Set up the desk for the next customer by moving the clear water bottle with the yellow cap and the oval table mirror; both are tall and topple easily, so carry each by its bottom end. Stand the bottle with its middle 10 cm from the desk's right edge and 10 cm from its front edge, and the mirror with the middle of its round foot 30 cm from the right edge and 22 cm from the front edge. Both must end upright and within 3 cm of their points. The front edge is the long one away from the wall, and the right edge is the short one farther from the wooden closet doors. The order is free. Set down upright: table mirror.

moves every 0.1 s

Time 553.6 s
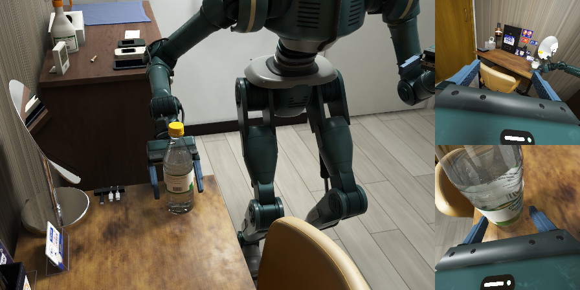C533 R479659442522556420404500474092e455626559 L610598466426507433433505574110e650648556

R486494537
R475494539499500500500e497472540
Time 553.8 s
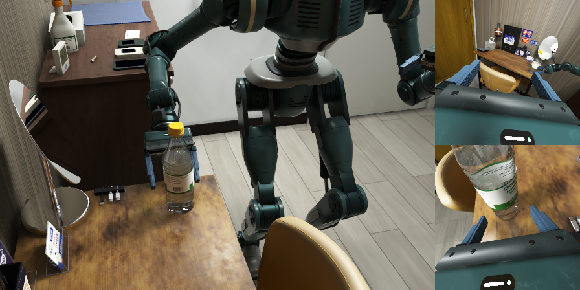C533 R475658451522556420404500474092e454622567 L611598466426507433433505574110e650648556

R464493535498501500500e504478537
R454494523498502500500e512495525
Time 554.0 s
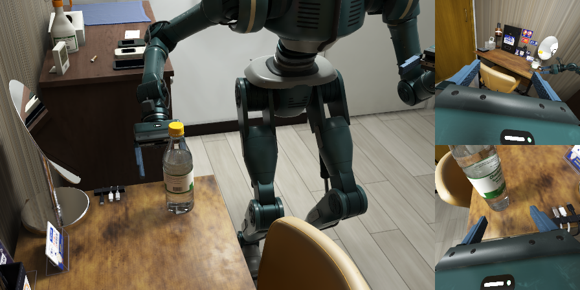C533 R466656458521555419403500475092e455616575 L611598466426507433433505574110e650648556

R449496511498502499464e517512510
R447497501497502499500e510515496
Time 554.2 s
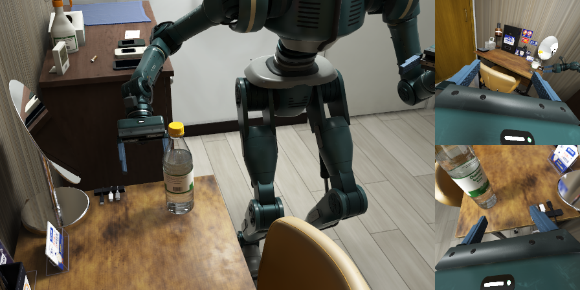C533 R455656459520553418403500476087e458618577 L611598466426507433433506574110e650648556

R446497497497502499500e500510489
R445497495497503500500
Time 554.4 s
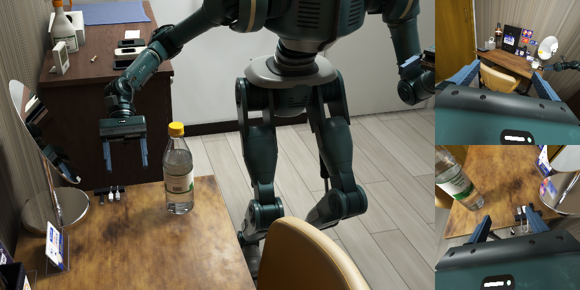C533 R444655458519551416403500478069e458621575 L611598466426507433433505574110e650648556

R445498494497503500500
R445498494497503499500
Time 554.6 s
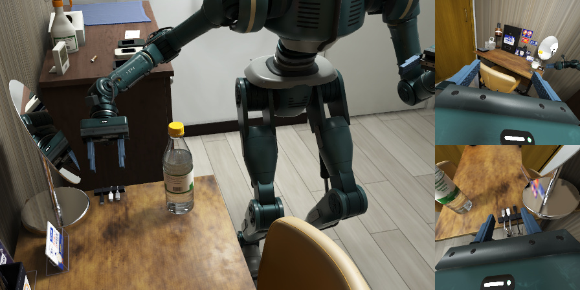C533 R432655457518549415402500480056e457622571 L611598466426507433433505574110e650648556

R446498495497503499500
R449497495497502500500
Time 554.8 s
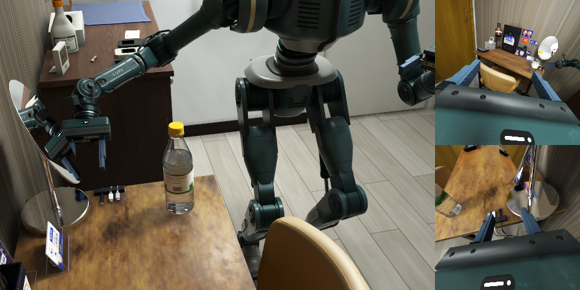C533 R421654456516547413402500481056e455623566 L611598466426507433433505574110e650648556

R454498496498502500500
R465499497499502500500
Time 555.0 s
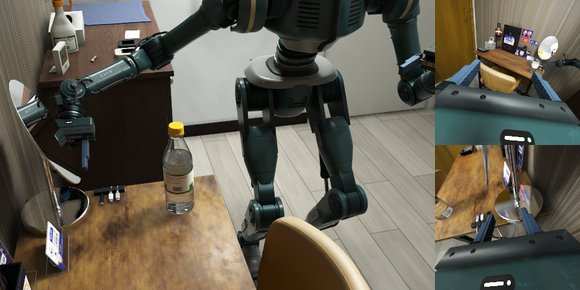C533 R412654455516546413402500482056e452623560 L610598466426507433433505574110e650648556

R477499498499502500500
R488499499
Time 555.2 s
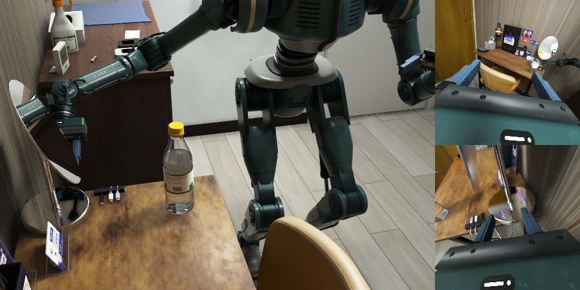C533 R408654454515545412401500483056e451622557 L611598466426507433433505574110e650648556

hold
hold
hold
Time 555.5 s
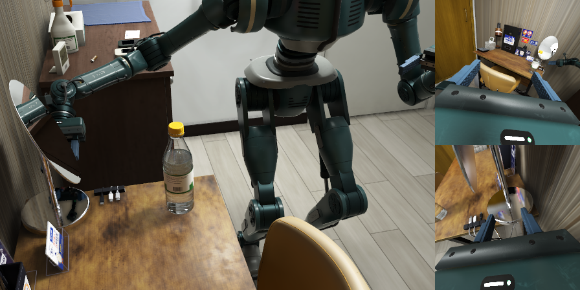C533 R407654454515545412401500484056e451622557 L611598466426507433433505574110e650648556

R501504493
R502507484
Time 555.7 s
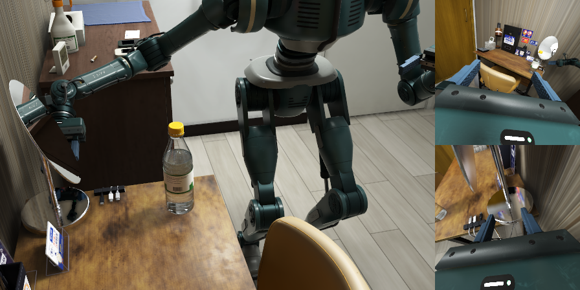C533 R407654453515545412401500484056e451622556 L611598466426507433433505574110e650648556

R503510472
R503512464500500500480
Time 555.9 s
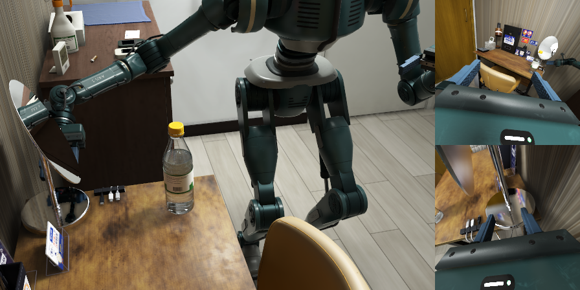C533 R408656448515545412401500484056e450623551 L611598466426507433433505574110e650648556

R504511463
R504508466
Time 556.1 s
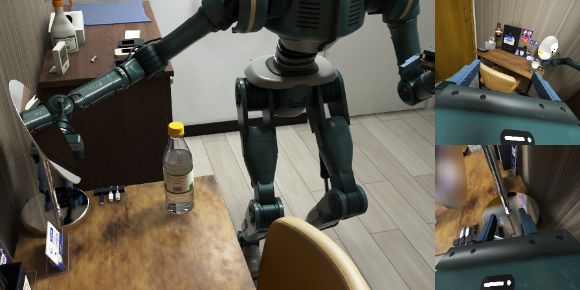C533 R409659440515545412401500483044e449623544 L610598466426507433433505574110e650648556

R504504473
R503502480
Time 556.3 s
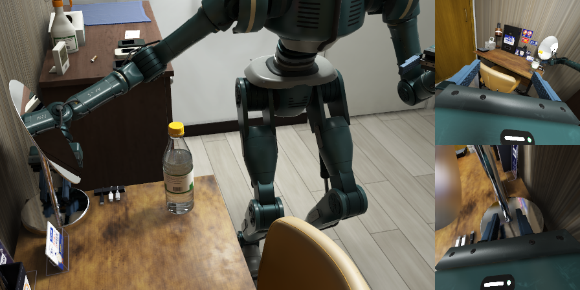C533 R410660434515545412401500483036e449623539 L610598466426507433433505574110e650648556

R501501490
hold
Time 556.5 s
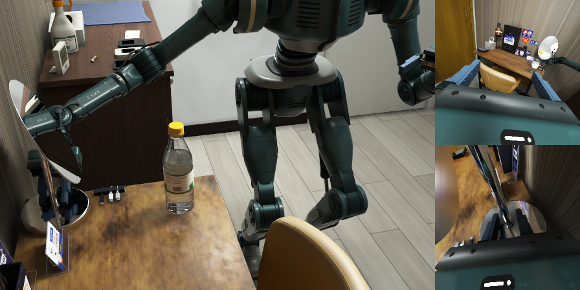C533 R410660431515545412401500483036e449623537 L611598466426507433433505574110e650648556

R500500500
R500500500500500500464
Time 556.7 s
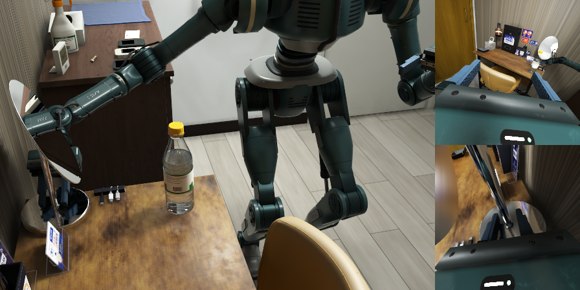C533 R410660431515545412401500484036e449623537 L611598466426507433433505574110e650648556

hold
hold
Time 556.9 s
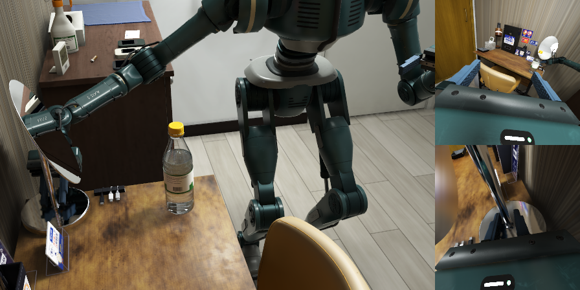C533 R410660431515545412401500484023e449623537 L611598466426507433433505574110e650648556

hold
hold
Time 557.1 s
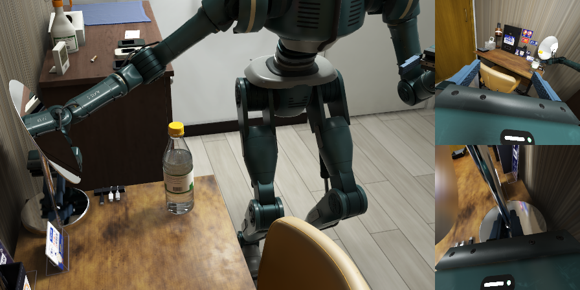C533 R410660431515545412401500483013e449623537 L611598466426507433433505574110e650648556

hold
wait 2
R501495500
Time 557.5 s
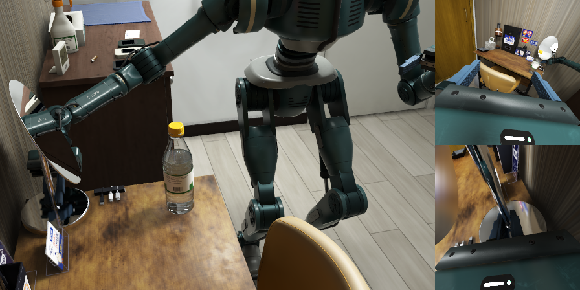C533 R410660431515545412401500483013e449623537 L611598466426507433433505574110e650648556

R502489500
R503484500
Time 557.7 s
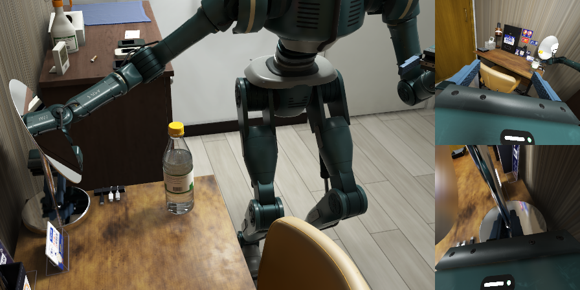C533 R411659431515546413401500484013e449623538 L610598466426507433433505574110e650648556

R503480500
R502485501
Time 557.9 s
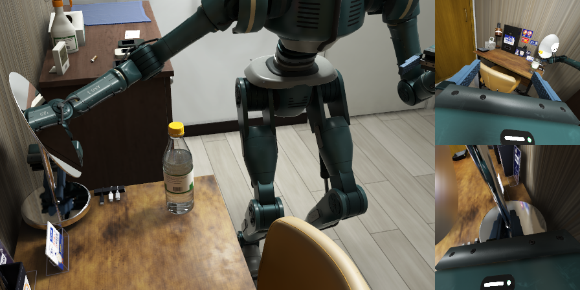C533 R411655431515546412401500484013e448621539 L610598466426507433433505574110e650648556

hold
hold
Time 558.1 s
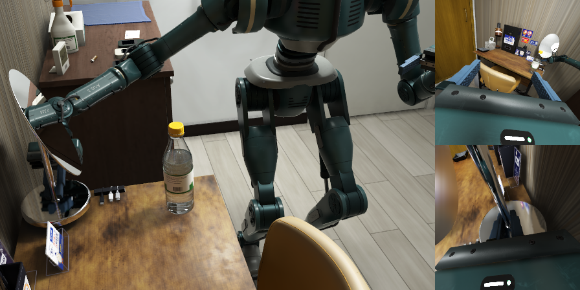C533 R411655431515546412401500483013e447621540 L610598466426507433433505574110e650648556

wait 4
R501496501
hold
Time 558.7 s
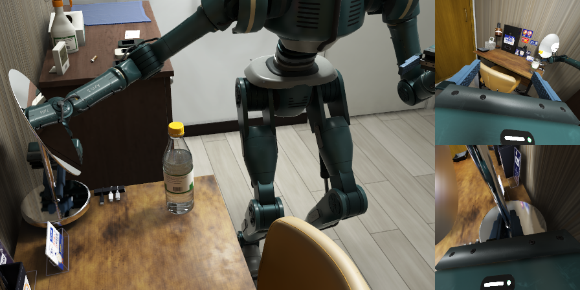C533 R411655431515546412401500484013e447621540 L610598466426507433433505574110e650648556

hold
hold
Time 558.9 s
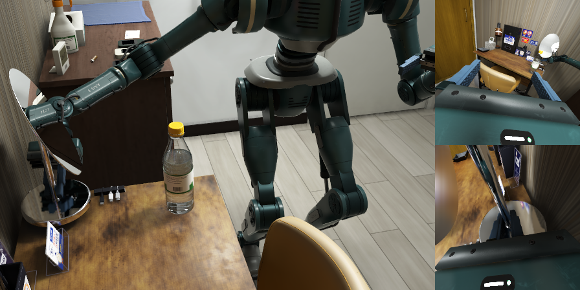C533 R411654431515546412401500484013e447621540 L610598466426507433433505574110e650648556

R507497502
R516497504
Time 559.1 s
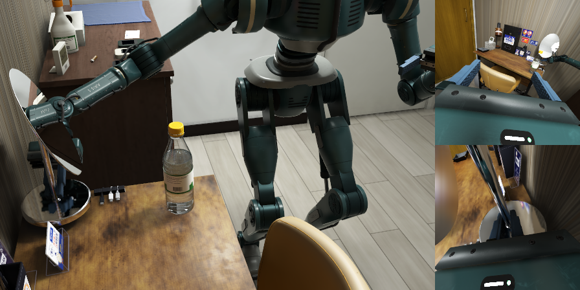C533 R412654432515546412401500484013e448621541 L610598466426507433433505574110e650648556

R529497507
R540496509499499500500e508506527
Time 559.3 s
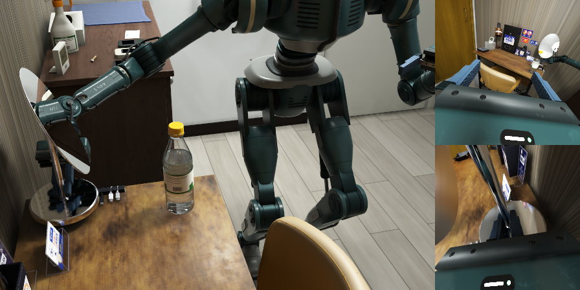C533 R418654433514546412401500484013e448622545 L610598466426507433433505574110e650648556

R549496505e507505525
R552495498
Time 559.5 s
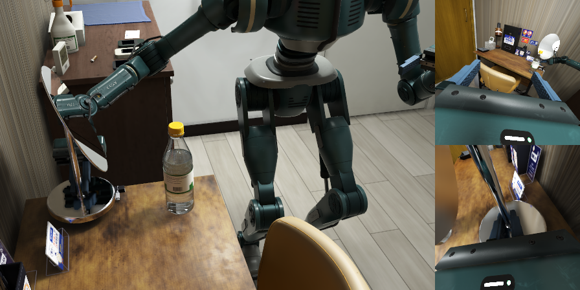C533 R427654434515546412401500483013e450623551 L610598466426507433433506574110e650648556

R551496486499498499500
R547495475499497500500
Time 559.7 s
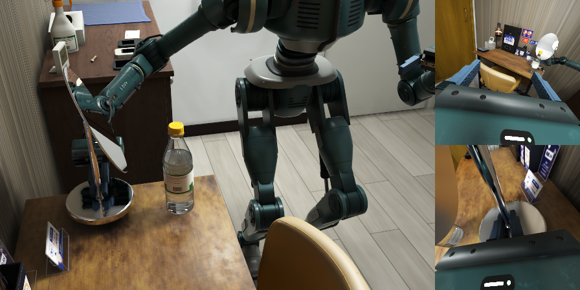C533 R438654432516546412402500483013e450622552 L610598466426507433433505574110e650648556

R539495463
R531496456500498500500
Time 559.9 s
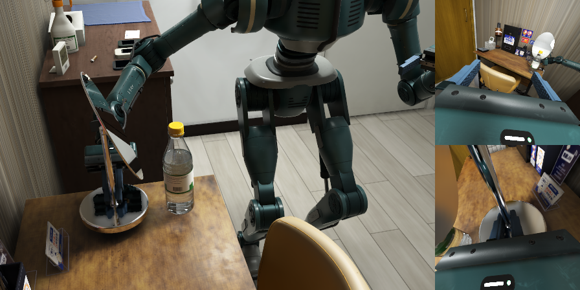C533 R447654425517546413402500481013e448620547 L610598466426507433433505574110e650648556

R522496451e499501453
R517495449499499500500
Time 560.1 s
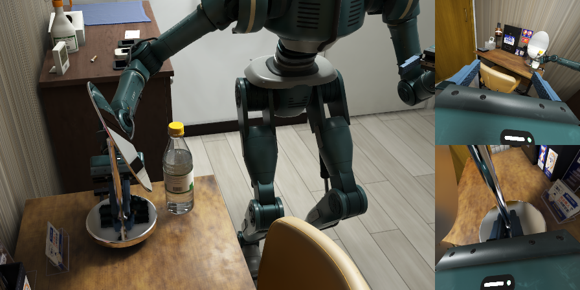C533 R452654415518546413402500480013e447620537 L610598466426507433433505574110e650648556

R515495448498499500500
R513496449499498500500
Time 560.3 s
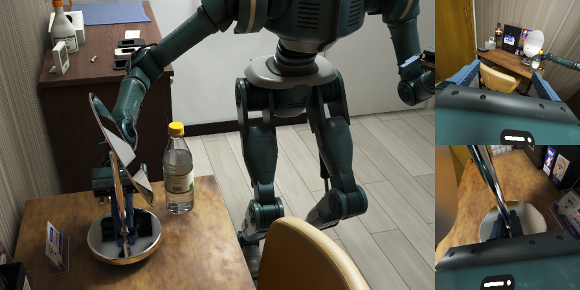C533 R456654404519546413402500479013e449621526 L610598466426507433433505574110e650648556

R512498452
R511499457499499499500
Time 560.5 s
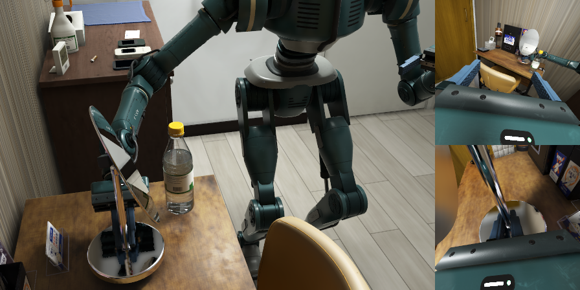C533 R458654393520546414403500478013e453622516 L610598466426507433433505574110e650648556

R509503468
R506508479
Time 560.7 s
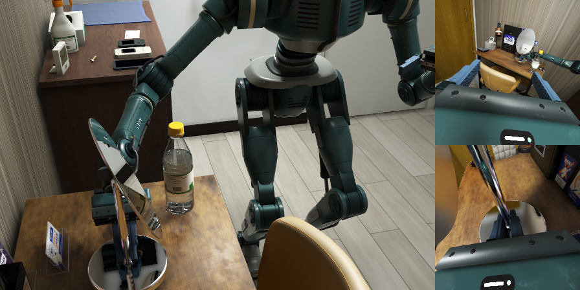C533 R460655386520546414403500477013e458623508 L610598466426507433433505574110e650648556

R503511490
R501510496
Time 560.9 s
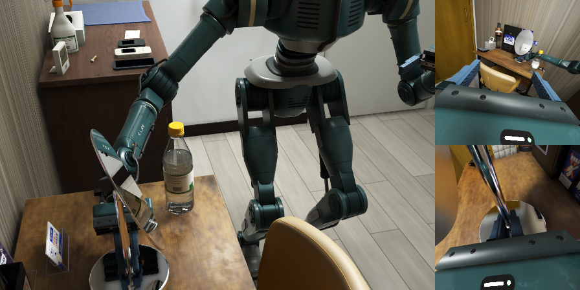C533 R461658383520546413403500477013e461624505 L610598466426507433433505574110e650648556

R500505499
hold
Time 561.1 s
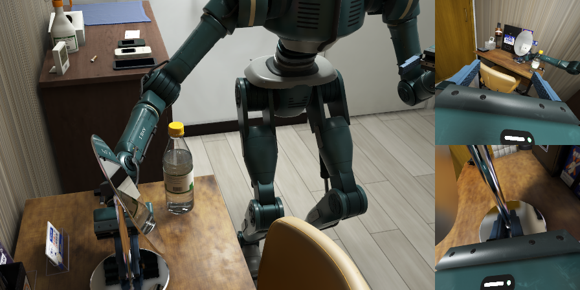C533 R461660383520545413403500477013e462625504 L610598466426507433433505574110e650648556

hold
R501501500500499500521
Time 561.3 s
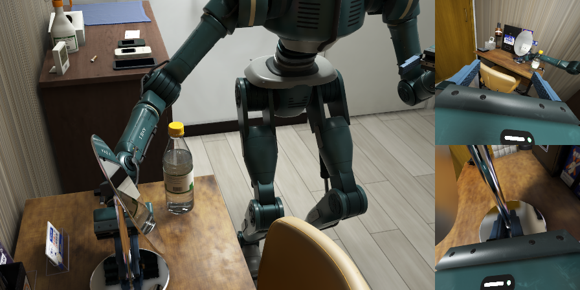C533 R461660383520545413403500477013e462625504 L610598466426507433433505574110e650648556

hold
hold
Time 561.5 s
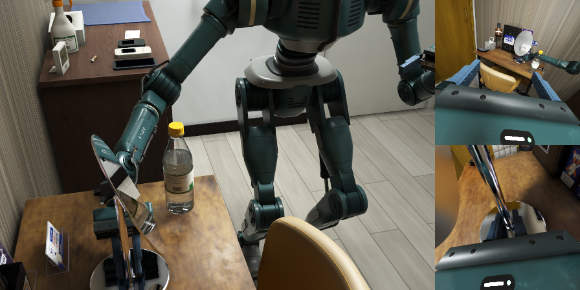C533 R461659383521545413403500477026e462625504 L611598466426507433433505574110e650648556

hold
R500502502500500500522
